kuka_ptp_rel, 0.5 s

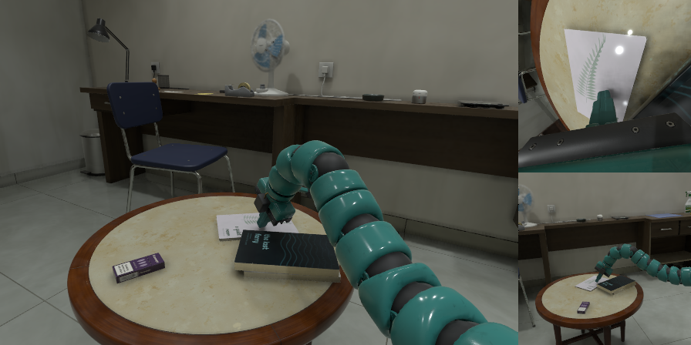R joints -19 27 9 11 9 -31 82, 897 -59 489, 51 13 -85, -82 -20 -53, 0. Torso joints 106. Camera 220 160 852, 91 -28 -30, -28 -96 3

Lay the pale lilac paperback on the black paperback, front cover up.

PTP_REL {A1 -0.04, A2 -0.08, A3 0.10, A4 -0.27, A5 -0.26, A6 0.43, A7 0.43}
